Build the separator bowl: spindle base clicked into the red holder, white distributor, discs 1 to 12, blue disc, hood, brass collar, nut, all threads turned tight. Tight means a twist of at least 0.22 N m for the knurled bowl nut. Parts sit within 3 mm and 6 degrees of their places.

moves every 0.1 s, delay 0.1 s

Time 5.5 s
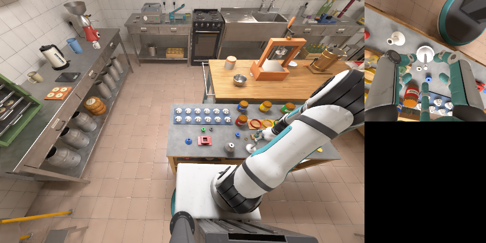C556 R637694337500600499413500550068t500458646i540487647m525534646r475534646l460487647e590550298

hold
hold
R496501505501503500500t500503500i497501500m498498500r502498500l503501500
R494504510501506500500t500507500i493502500m496495500r504495500l507502500
R494513510500505499500t500509500i490503500m494492500r506492500l510503500
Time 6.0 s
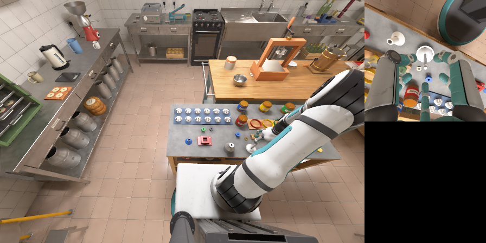C556 R636694338500600500414500551067t500459646i539487647m525534646r475534646l461487647e590549298

R496523507t500510500i489504500m493491500r507491500l511504500
R497529503500501500500t500510500i493502500m493491500r507491500l507502500
R499530500t500509497i487504495m492489495r508490495l513504495
R500530499t500501500i499501500m500499500r500499500l501501500
R500530499t500501501i499501501m500500501r500500501l501501501
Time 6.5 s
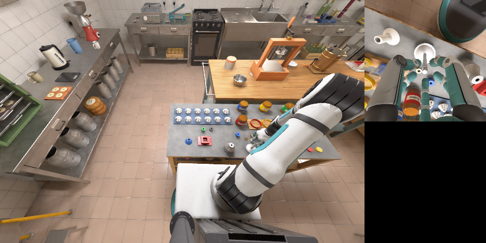C556 R634706341500600500417500555036t500474646i525492646m515521646r485521646l475492646e594557305

R499530499t500509497i489504495m493490495r507490495l511504495
R499530499t500500501i500500501m500501501r500501501l500500501
R499530499t500498501m502502501r499502501
R499529499i506498503m504505503r496505503l494498503
R500524499
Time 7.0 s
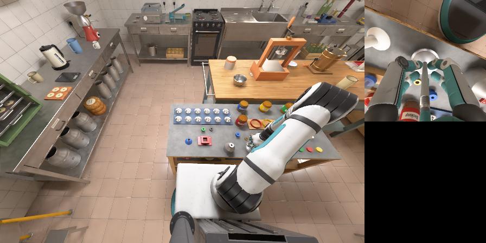C556 R634722341500600500417500555031t500476646i522493646m513519645r487519645l478493646e601568311

R499517499
R499518499
Rl499499501
Rt500503499i495501498m497496498r502496498l505501498
Rt500507497i489503495m493491495r506491495l511503495
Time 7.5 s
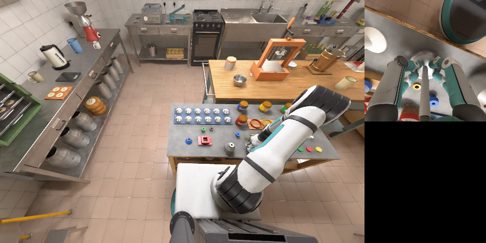C556 R636726343501600500417501555033t500476645i524493645m515520645r486520645l477493646e604572314

Rt500512495i483505492m490486492r510486492l517505492
R497514499t500513494i483505491m490486491r510485491l517505490
R497511499501499503500t500508496i487504493m494492495r506491495l510503494
R499511496t500488506i510496505m508512508r491512508l485496508
R500511493t500486507i512496506l484496508
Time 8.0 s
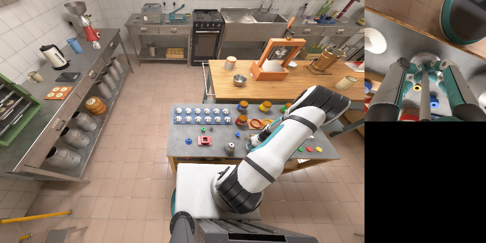C556 R635726342501600500417501555008t500485641i515495642m507508639r494508639l492496639e603572313

R500511493t500487506i514496506
Rt500487506i513496506m505507504r494507504
R501500500500500500500t500486506i514495506m506507504r494508504l491497504
Rt500485505i514495505m507508504r493508504l491496503
Rt500489503i511496503m504505502l495498501
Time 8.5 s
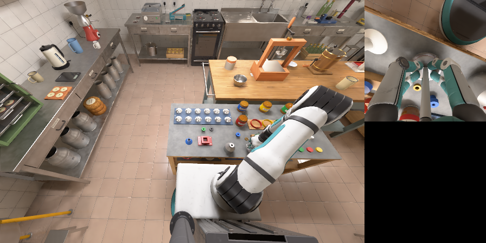C556 R636725341501600499416502555030t500476647i523493646m513518646r487518646l478493646e603571312

Ri509496503m502502501r498501501l500499500
Rt500494502i507496503l502501500
Rt500496502
Rt500497501i505496502m501501500r499501500
Rt500498501i504497502m500501500
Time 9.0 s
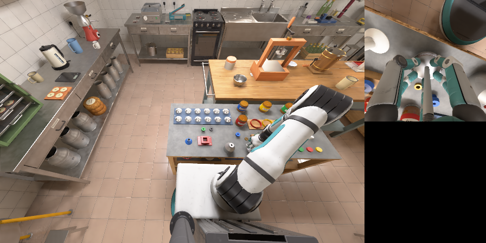C556 R636725341501600499416501555039t500470648i528492648m516521647r485521647l475492647e603571312

R499503498501500501500t500499500i503497501r499500500
R499501498501501502500t500500501i502497501
R499501495t500501500i501497501m499500500
R498501492t500502500i500498501m499499500r501500500
R497502492i499499501
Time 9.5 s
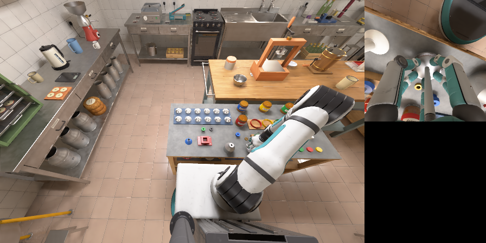C556 R636725340500600500417500555038t500472648i528490648m515522647r484521647l476492647e603571311

Rt500501500i500500501m500499500r501499500
Rt500501500i500500501r501499500
Rt500501499i501500500
Rt500503499i499501500m499499500r501499500l502499500
R498500498t500504499i496502499m498498499r502498499l503500499
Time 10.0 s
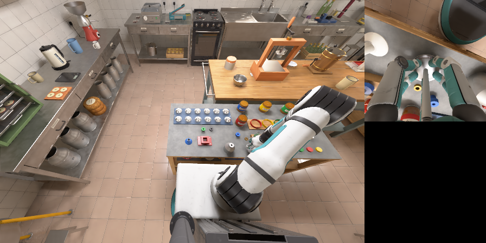C556 R636725339500600500417500556035t500474647i524491647m515521647r485520647l475493647e603570311

R497499498t500508497i490504496m494492496r506493496l510502496
R498498499t500511495i484506492m491487492r509487492l516505492
Rt500513493i482506489m489485490r511485490l518506490
Rt500509496i488504493m493490494r507490494
Rl508504495
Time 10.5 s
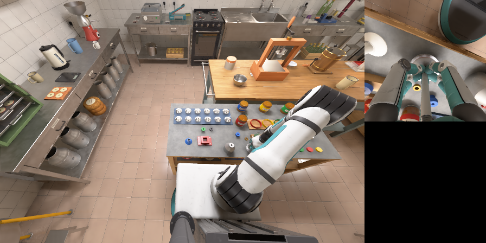C556 R635725339499600500417499556008t500487641i510496641m507509640r493510641l488495641e603570310

R499498499
hold
R499493499r505493495
R499484499
R500469499
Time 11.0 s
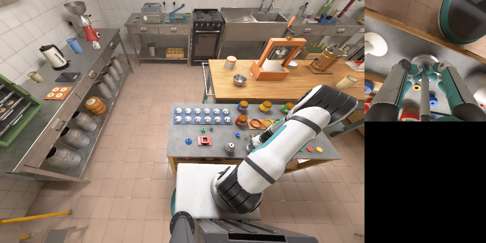C556 R635724339499600500417499556008t500487642i510496641m507509641r493510641l488495641e602569310

R500455499m495494496
R494447501499500501500
R485449502497500502500
R470464506494499503500
R455484510491499505500
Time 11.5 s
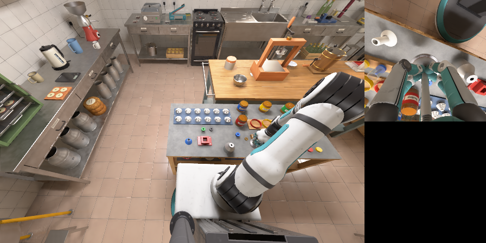C556 R631701340498600498417500556008t500487642i510496641m507509641r493510641l488495641e593554303

R446496512489500506500
R445499512489500506500
R445499512490500506500
R445499512490500506500
R445499511490500506500m495494495
